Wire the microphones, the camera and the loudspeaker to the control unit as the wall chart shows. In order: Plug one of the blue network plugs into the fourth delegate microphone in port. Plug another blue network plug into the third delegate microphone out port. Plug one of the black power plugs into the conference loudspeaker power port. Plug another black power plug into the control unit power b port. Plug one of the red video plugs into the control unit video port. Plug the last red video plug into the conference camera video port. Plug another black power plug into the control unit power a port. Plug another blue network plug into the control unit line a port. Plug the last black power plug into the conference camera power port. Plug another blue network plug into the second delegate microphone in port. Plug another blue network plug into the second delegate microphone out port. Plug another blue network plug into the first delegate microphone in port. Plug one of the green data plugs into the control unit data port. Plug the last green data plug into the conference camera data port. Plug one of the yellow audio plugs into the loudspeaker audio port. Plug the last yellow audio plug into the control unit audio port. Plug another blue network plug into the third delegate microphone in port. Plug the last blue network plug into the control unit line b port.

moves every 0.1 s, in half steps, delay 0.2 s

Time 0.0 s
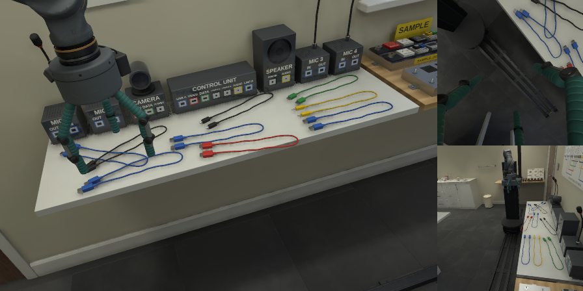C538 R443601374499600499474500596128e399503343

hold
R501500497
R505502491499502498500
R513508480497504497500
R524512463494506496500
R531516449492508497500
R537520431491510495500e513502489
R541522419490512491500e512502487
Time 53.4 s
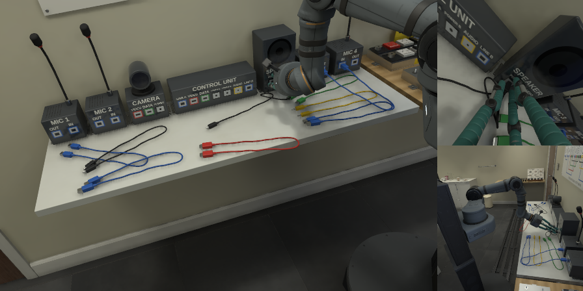C538 R538645509482548586490412547023e557551437

hold
R500476485502496499500
R497456471502490499500
R486462465500478500500
R473480465500468500500
R468490468500462500500
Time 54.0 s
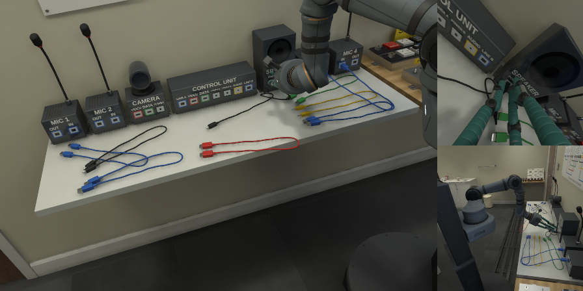C538 R538639505477547585487412545023e560545434

R466492468500460500500
R468492468500460500500
R466494468501460502500
R464496469501460502500
R465498471500460500500
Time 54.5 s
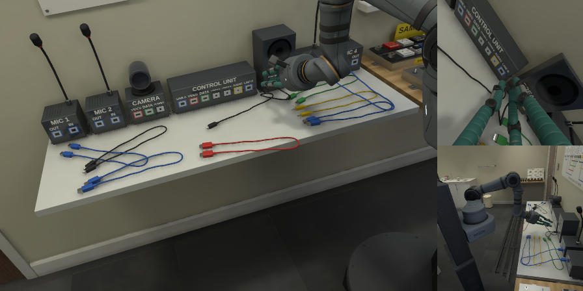C538 R529636496450547572473412538023e569542439

R465498471500460500500
R466500473500458500500
R463502472500458500500
R464504474498458501500
R464506474498460501500
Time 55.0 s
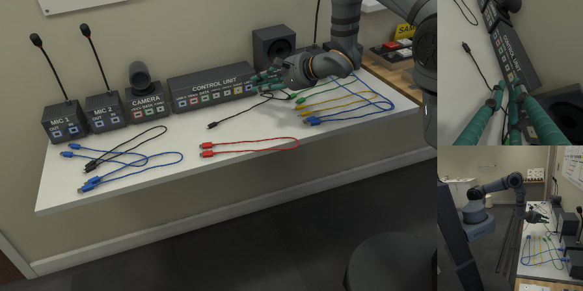C538 R519635488427546550461411525023e575542447

R465508471500460500500
R464510469500460500500
R467512470498460501500
R466514473500460500500
R466518473500460500500
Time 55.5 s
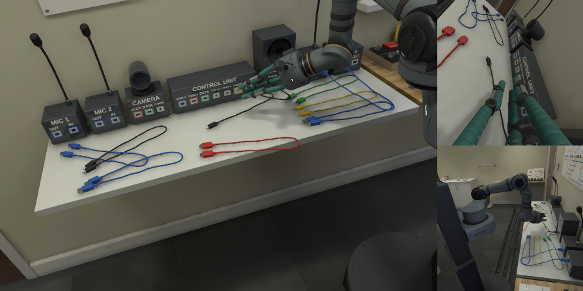C538 R508637479413546517455411509023e575545457

R465524471500462500500
R464528474500468500500
R468534480498478501500e474544510
R477538490500490500500
R487524494
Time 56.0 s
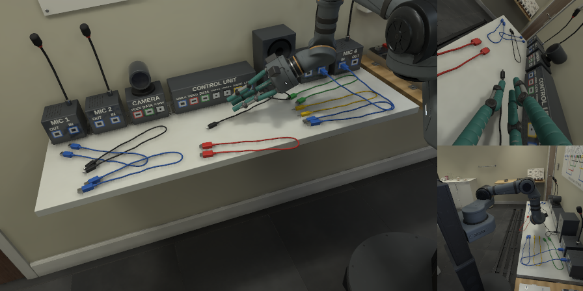C538 R500643473412546490454411495023e569553464

R496508500
R500500500
hold
hold
hold
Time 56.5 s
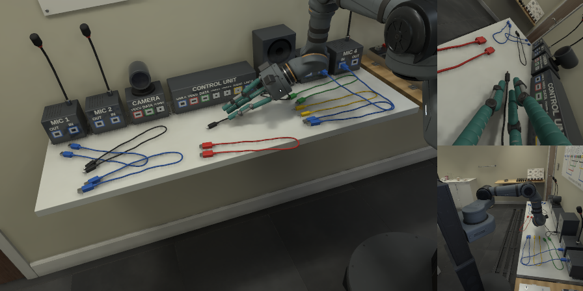C538 R497647472412546488455411494023e567557463

R487504499500492500500
R473508498500484500500
R464510497500480500500
R462510498500480500500
R462512496500478500500
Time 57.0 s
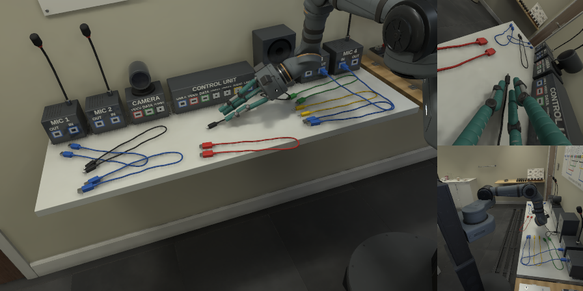C538 R493649472413546480455411490023e564559466

R464514497500480500500
R473520498500488500500
R484522498501494502500
R492514497
hold
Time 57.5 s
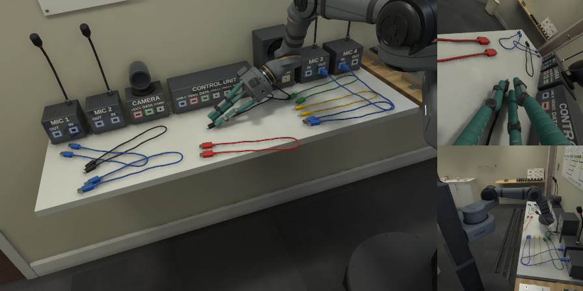C538 R485653471418546466458411483023e557568469

R498502501500502500503
R498502501500502500503
hold
hold
hold
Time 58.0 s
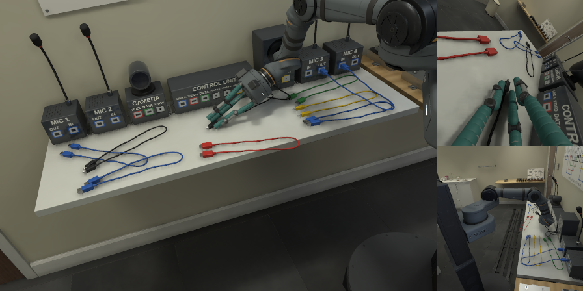C538 R484653471417545467458411483026e557568469

hold
R500502500500500500480
hold
R500500500
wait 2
R500494500
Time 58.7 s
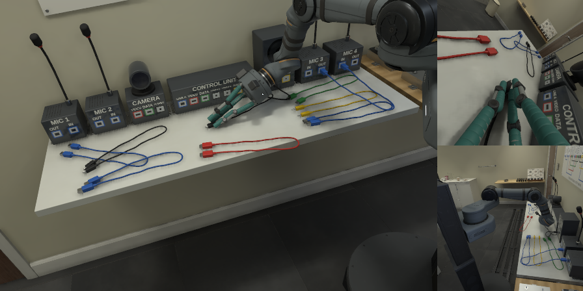C538 R484654471417545467458411483016e557568469

R505470502500506500500
R510444504500512500500
R512440504500524500500
R515450505500532500500e519438451
R515460505500536500500
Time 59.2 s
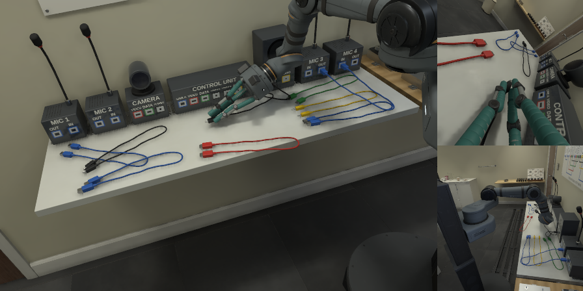C538 R486644472414545476456411488015e559557466

R513464506498538501500
R513466506498538501500
R515464505500538500500
R515464505500538500500
R513466506500538500500
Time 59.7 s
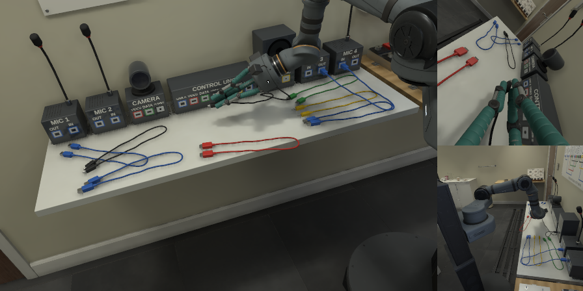C538 R490635473411545504455411502015e563544451

R511472506500538500500
R513480506500540500500
R513488506500540500500
R513496506500540500500
R511506506501540502500
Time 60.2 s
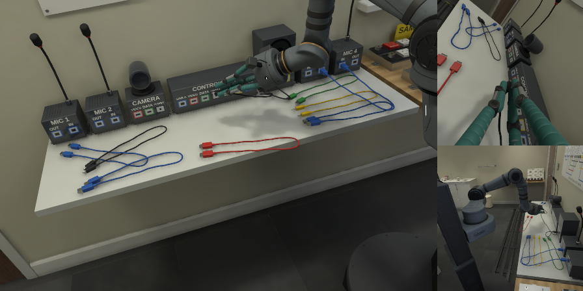C538 R494628474418546535458411518015e561536434

R511514506501540502500
R511522506500540500500
R511528506500540500500
R510530504502542499500
R512530504502542499500
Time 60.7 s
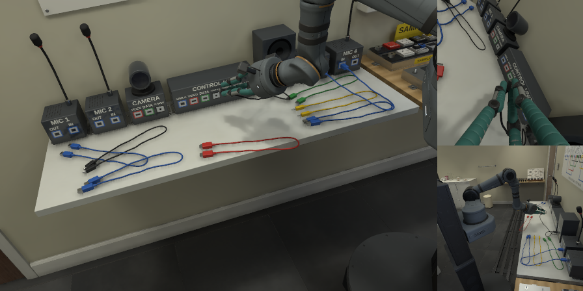C538 R498631476436546562468411532015e553540420

R512530502500540500500
R510530504500540500500
R508532510500538500500
R505532513501534502500
R499530524501524502500
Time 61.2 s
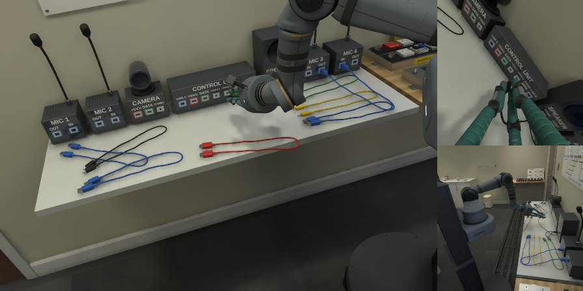C538 R502640478466546582482411542015e541549408

R493526531500512500500
R492516523
hold
hold
hold
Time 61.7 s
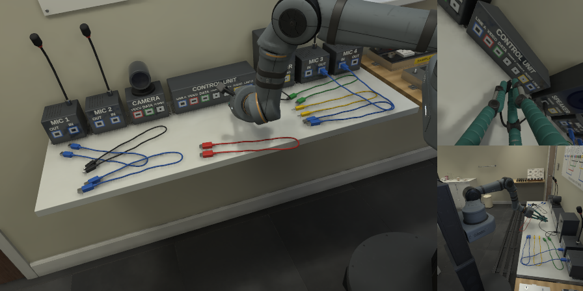C538 R502645484476545586487411543015e537556409

R501500502
hold
hold
R500500500
hold
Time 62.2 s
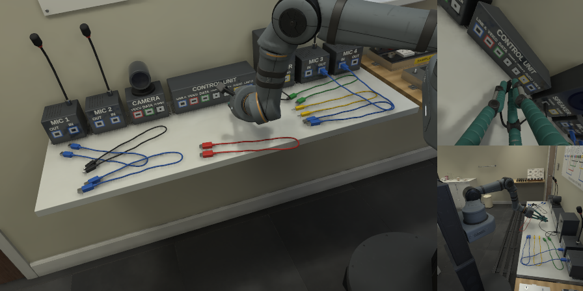C538 R502645484475545586487411543015e537556409

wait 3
R495500519498504501500
R489500537498506501500
R488502546497504499500
R489502543497504499500
R490500534
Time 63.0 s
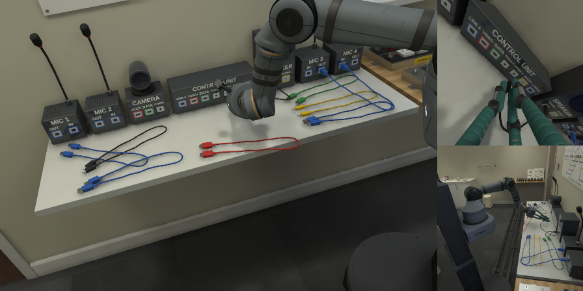C538 R500645490478546586489411545015e535556413

R493500524
R495500519
R496498517
R497500514
hold
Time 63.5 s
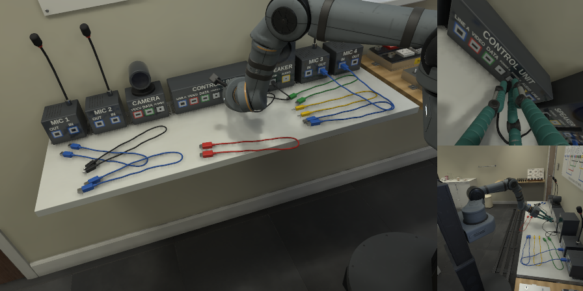C538 R498645496480547586489412546015e535557418

R497500510
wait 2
R496500517
R494500522
R492500529
R491500532
R493500526
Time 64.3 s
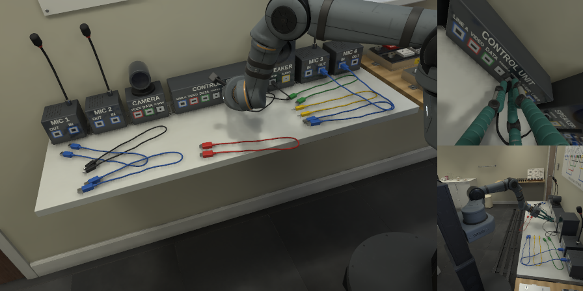C538 R498645497480548586489412546015e534557419

R494500522
R498500512
R502500499
R501500497
hold
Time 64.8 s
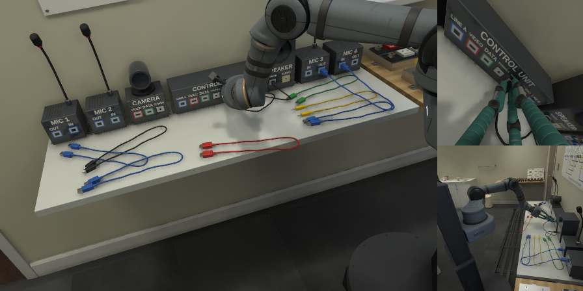C538 R498645498479548585489412546015e535557419

hold
R501498497500500500510
R501498497500500500508
hold
hold
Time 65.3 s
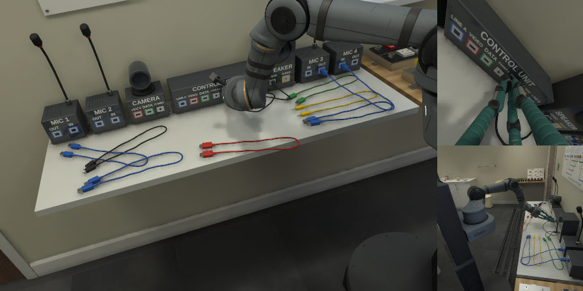C538 R498645498479547586489412546015e535557419

hold
hold
hold
hold
hold
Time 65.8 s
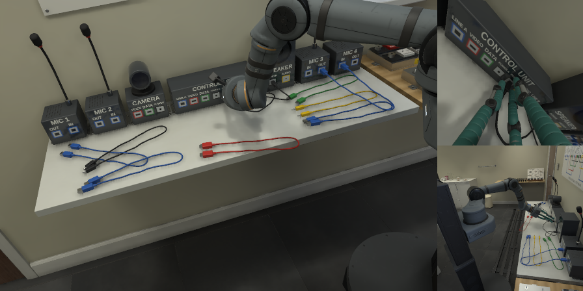C538 R498645497479547586489412546023e535557419

hold
R503478486502498499500
R507458469502492499500
R504458451500480500500
R501474444500470500500
R499484442500466500500
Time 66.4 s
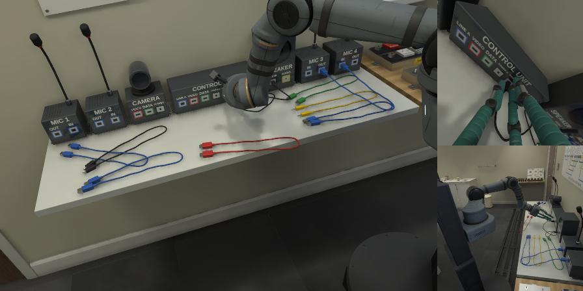C538 R499639491473547584486412544023e538550415

R499488442500464500500
R498492441502462499500
R498494441503464501500
R497496439501462502500
R497500439500462500500
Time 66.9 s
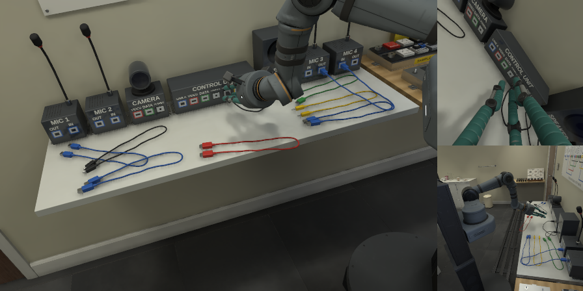C538 R499636477449546573473411537023e548544413

R498502441500462500500
R498504441500462500500
R497508439500462500500
R497512439500462500500
R498516441500460500500
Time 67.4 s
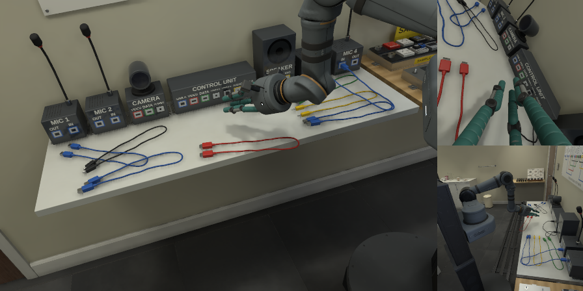C538 R498636460427546551462411526023e556543419

R498520441500460500500e527518536
R496526446498464501500
R491530450498468501500
R486538469500478500500
R483540490500488500500
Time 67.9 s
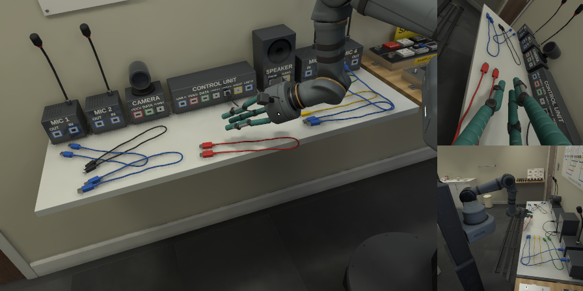C538 R497641444414546524456411513023e560548427

R489524500
R496508500
hold
hold
hold
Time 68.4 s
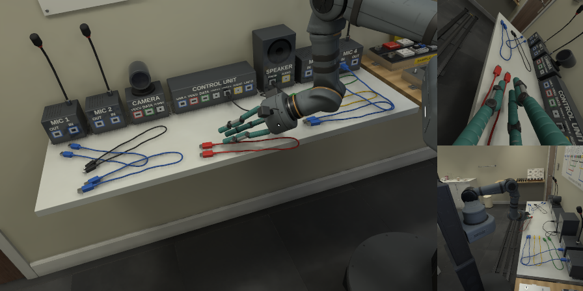C538 R494647441413546517455411509023e559554429

R483500505500490500509
R464502508500480500500
R455504511500474500500
R457506511500472500500
R467512509500476500500
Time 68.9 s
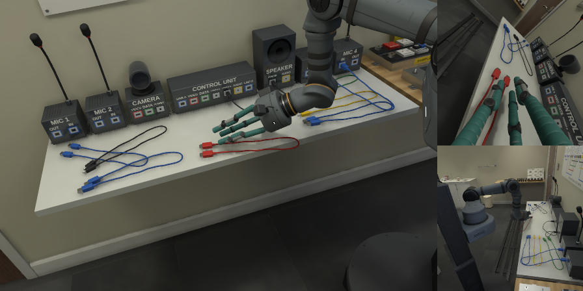C538 R488647443411545506455411504032e557555433

R474520506500484500500
R486524501500492500500
R496524500
R500514500
hold
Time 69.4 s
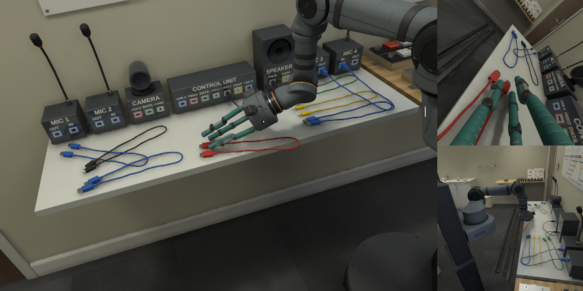C538 R482652444411545495455411498032e554561439

R500500500
hold
hold
R500500500500500500479
R500498500
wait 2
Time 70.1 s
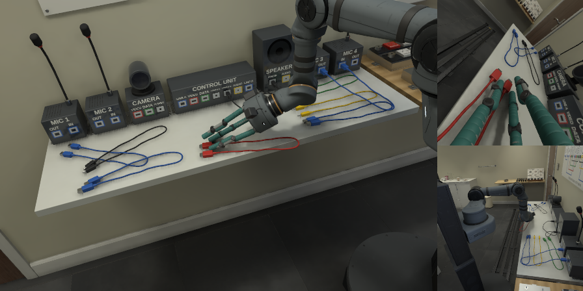C538 R482653444411545495455411498025e554561439

hold
R501494502
R500470506
R502444516500504500500
R494432539500512500500e509438484
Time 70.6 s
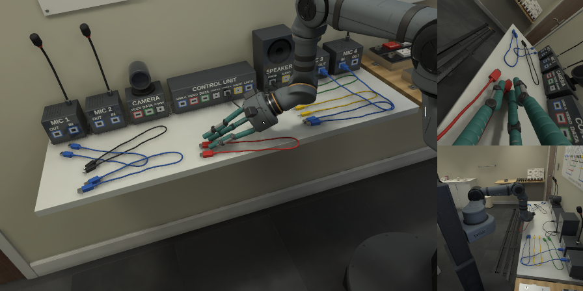C538 R482648445411545496455411498023e554558439

R484430562500520500500
R476432576500526500500
R475436579500530500500
R479450566501532502500
R483464554501536502500
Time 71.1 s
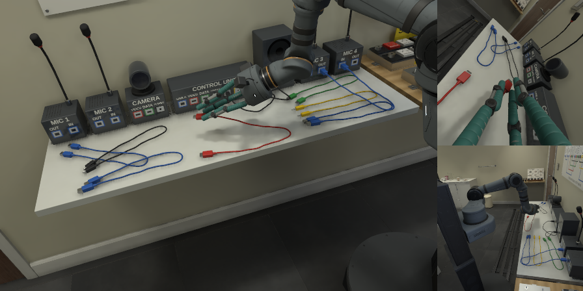C538 R478632461412546512455411506023e555542435

R485480538500538500500
R490490528500540500500
R493500520500540500500
R495506515502540499500
R497512508502540499500
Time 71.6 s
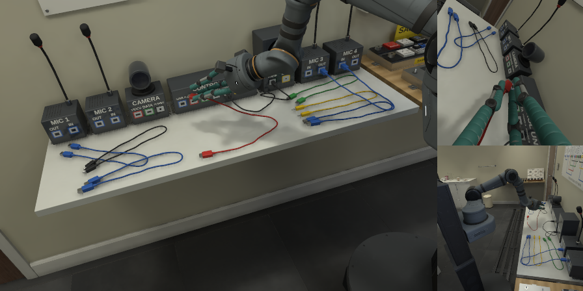C538 R475627472421545540460411521023e551539423

R498516505500540500500
R497518503500540500500
R498522501502538499500
R500526496502538499500
R501530493500540500500
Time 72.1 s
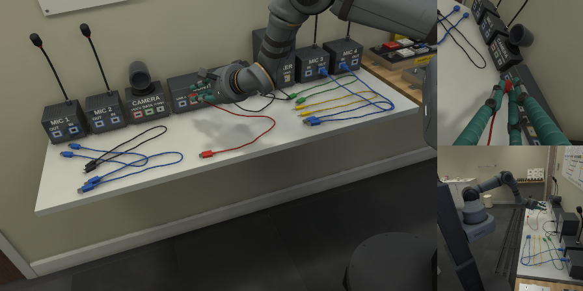C538 R474630474440545566470411534023e542545409

R503536490499540498500
R503540490499538498500
R503540492502536499500
R501540497502534499500
R498538512499522498500
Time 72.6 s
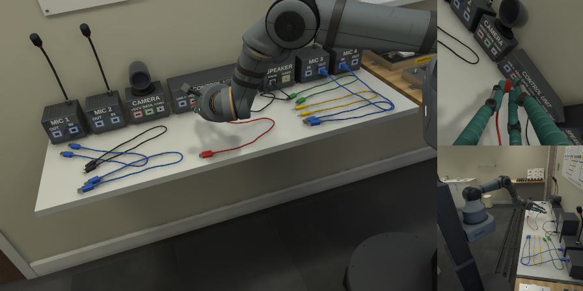C538 R474639472466545583484411542023e530556399

R495530526499510498500
R496516521
hold
R499498498
hold
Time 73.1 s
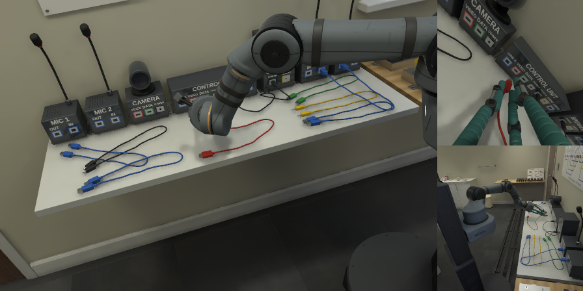C538 R473645475476545586487411543023e525565400

hold
hold
hold
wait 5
R493498524498502501500
R487494548
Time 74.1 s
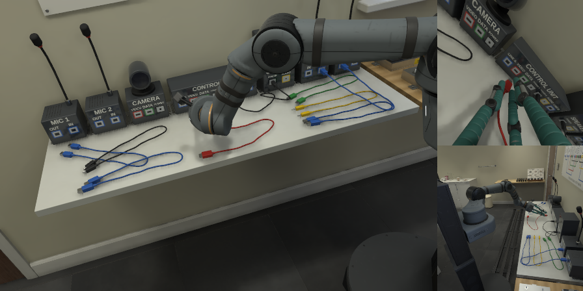C538 R473645475476545586487411543023e525565400

R487496555498502501500
R488498546
R489498532
R492500523
R494500513
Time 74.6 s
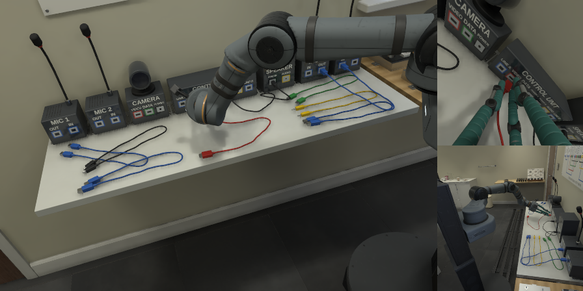C538 R470644487477546586488411544023e524566409

hold
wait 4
R496500512
R494500517
R494500524
R493500526
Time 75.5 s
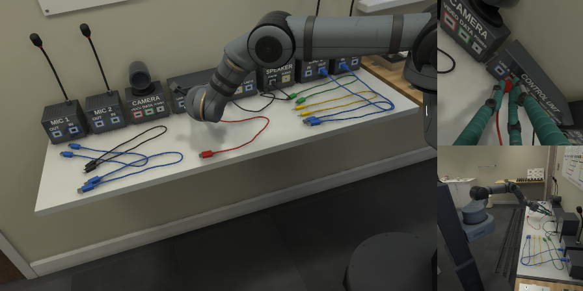C538 R470644487477547585488412545023e524566409

R492500529
hold
hold
R497500510
R500500500
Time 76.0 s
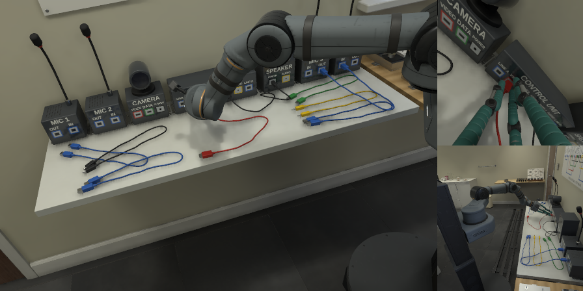C538 R469644489477547585488412545023e524567411

R501500497
hold
hold
R502500499500500500510
R501500497500500500508
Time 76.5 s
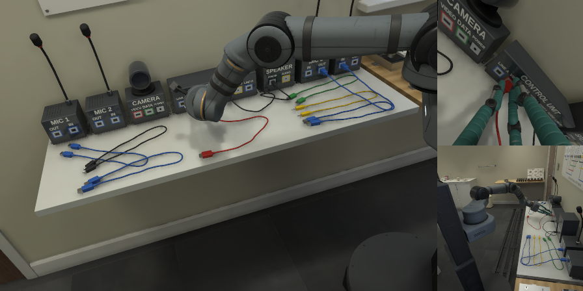C538 R469644489477546586488411544023e524567410

hold
R500500500
hold
hold
hold
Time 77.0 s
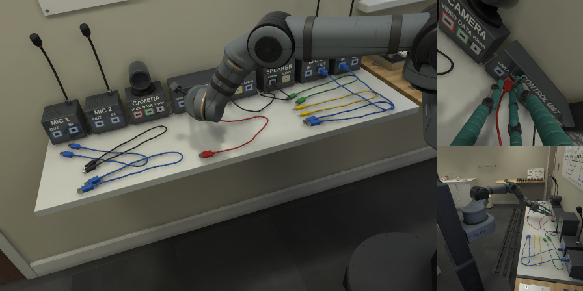C538 R470644489476546586488411544031e524567410

R506476487
R514454475500496500500
R528448467500482500500
R546458469502472499500
R557464469502468499500
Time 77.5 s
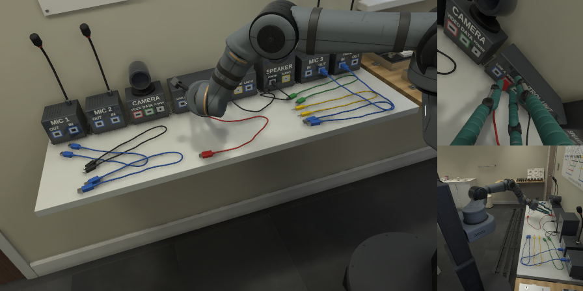C538 R472637484471546584486411544031e528557407

R556468467500466500500
R554468468500466500500e579448505
R552468469502466499500e580450507
R554468468501466497500e575452515
R552468469499464498500e574454524
